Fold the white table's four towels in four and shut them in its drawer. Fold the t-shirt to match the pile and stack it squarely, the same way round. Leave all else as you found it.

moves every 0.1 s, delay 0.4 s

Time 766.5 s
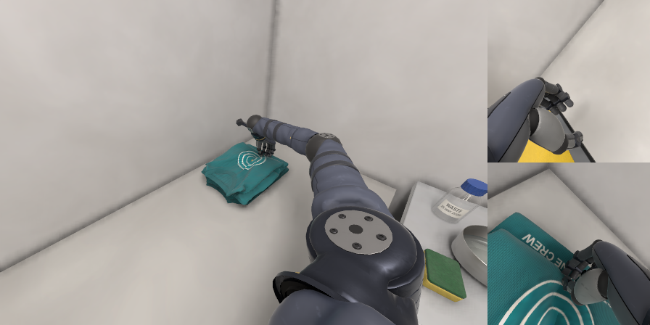C539 R522635433493599491563511577000t516547620i520561625m504562624r487560622l473562610e556572352 L381608211500600500548500412042t515482624i521425625m504424625r488424622l472422610e423555116 E452538

hold
hold
hold
R501498501
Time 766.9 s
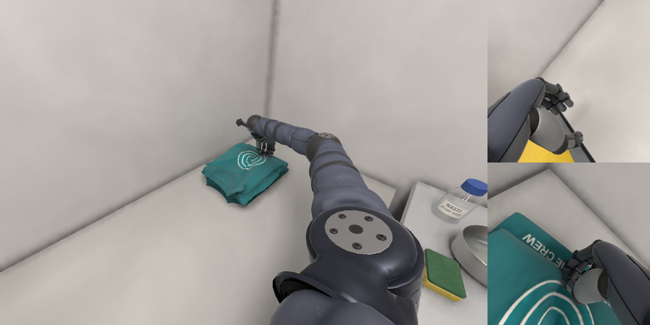C539 R522635433493599491563511577000t517547620i523561625m504561625r487558622l473560610e556572352 L381608211500600500548500412042t515482624i521425625m504424625r488424622l472422610e423555116 E452538

R502495502
R503493503500499501500r500499500
R505492504
R506493505500499500500
R506494506500498500500
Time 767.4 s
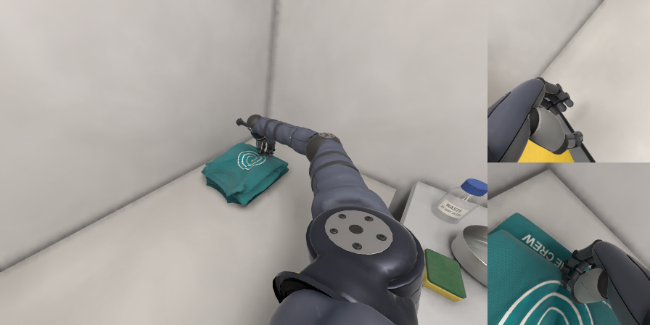C539 R522634433493599491563511577000t517548620i524561625m503561625r487557622l473558610e556572352 L381608211500600500548500412042t515482624i521425625m504424625r488424622l472422610e423555116 E452538

R505495506500498500500
R507496506500498500500
R507497507500498500500
R508497507500498500500
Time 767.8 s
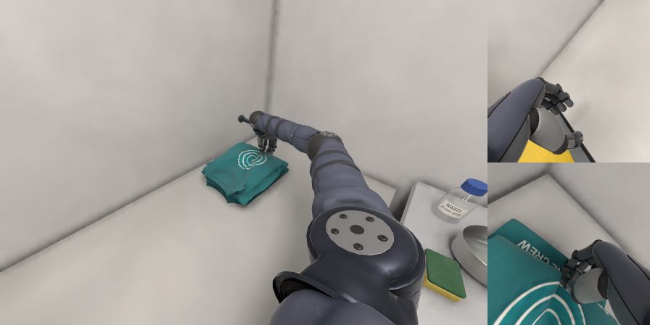C539 R524631435493599490561512578000t517548620i524561625m503561625r487556622l473558610e557571352 L381608211500600500548500412042t515482624i521425625m504424625r488424622l472422610e423555116 E452538

R507497508500497500500i496476490
R508498508
R506499506500498500500
R504500504t503530481r500499500
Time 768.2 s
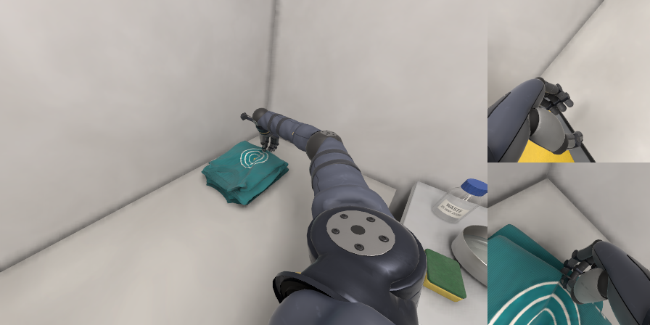C539 R527629438493599490559512580000t517548620i524561625m503561625r487556622l473558610e556571352 L381608211500600500548500412042t515482624i521425625m504424625r488424622l472422610e423555116 E452538

R502500502m502488495l500499500
hold
hold
Rt503530481
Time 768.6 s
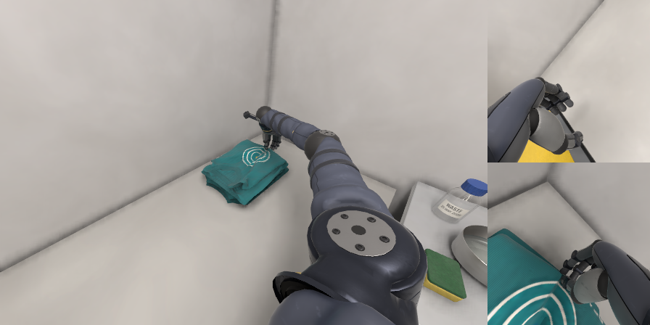C539 R530629441493599489556513582000t518547620i524561625m503561624r487556622l473558610e555571353 L381608211500600500548500412042t515482624i521425625m504424625r488424622l472422610e423555116 E452538

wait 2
R503500502501499500500
R505500504
R507501506501499499500
R507501508501498499500
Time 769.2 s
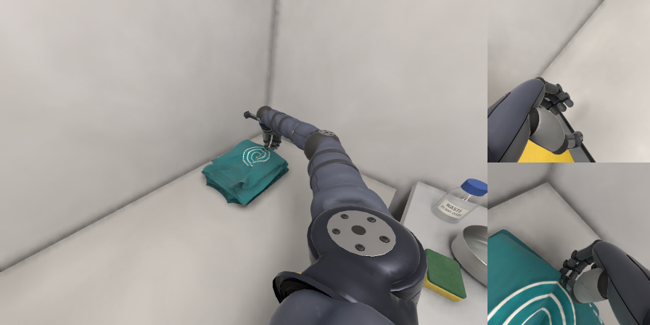C539 R530629441493599490556512582000t518547621i525561626m505561625r487555622l473557610e555571353 L381608211500600500548500412042t515482624i521425625m504424625r488424622l472422610e423555116 E452538

R508501509501497499500
R509501509
R509501508501498499500
R508500508501497499500
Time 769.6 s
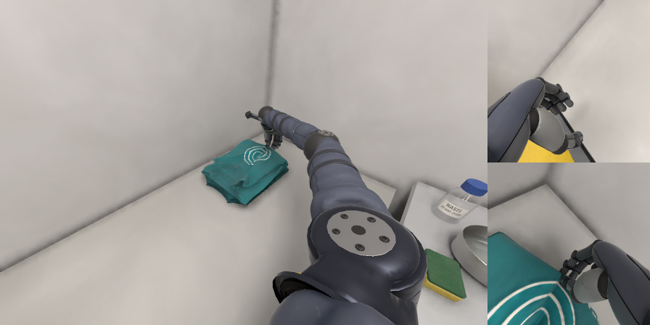C539 R532629443494599491555511583000t518547621i525561626m505561625r487555622l473557610e554571353 L381608211500600500548500412042t515482624i521425625m504424625r488424622l472422610e423555116 E452538

R506500506
R504501504501499500500
R502501502
R502500501
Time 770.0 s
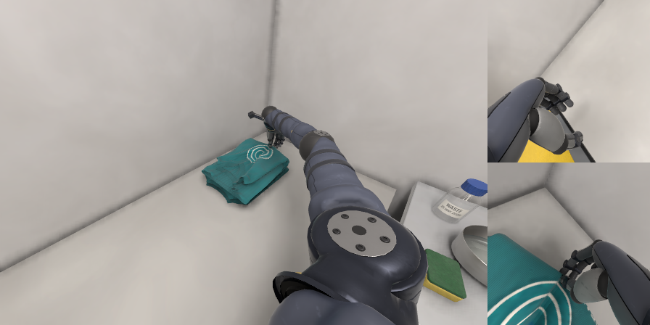C539 R536630447496600492552509585000t518547621i525561626m505561625r487555622l473557610e552571353 L381608211500600500548500412042t515482624i521425625m504424625r488424622l472422610e423555116 E452538

hold
hold
hold
hold
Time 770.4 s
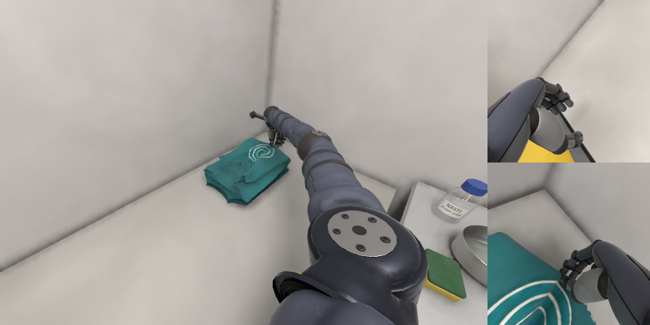C539 R538630449496600492550509586000t518547621i525561626m505561625r487555622l473557610e550571354 L381608211500600500548500412042t515482624i521425625m504424625r488424622l472422610e423555116 E452538

hold
R501502501502499499500
R503504503503499498500
R504505504503499498500
R504505503503498498500
R503505503503498498500
R504504503503499498500
